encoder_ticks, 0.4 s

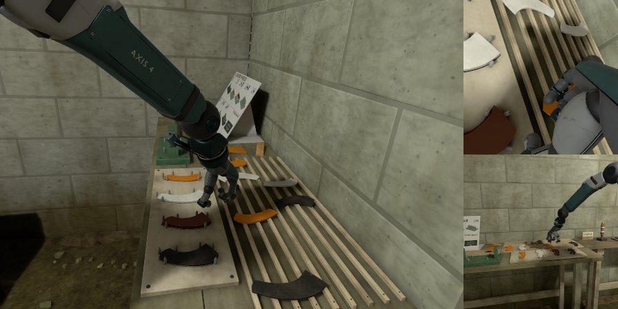R joints 55 40 90 25 1, 422 -492 58, -12 18 -98, 55 -80 -21, 28, tips 16 17 106, 16 78 107, 7 43 74. Torso joints 566. Base. Camera -138 -394 425, 90 -21 -38, -20 -98 5
2674,2506,3068,2337,2054,28,16,17,106,16,78,107,7,43,74,566,0,0,2048

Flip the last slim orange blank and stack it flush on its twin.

2682,2522,3115,2110,1724,28,16,17,106,16,78,107,7,43,74,566,0,0,2048
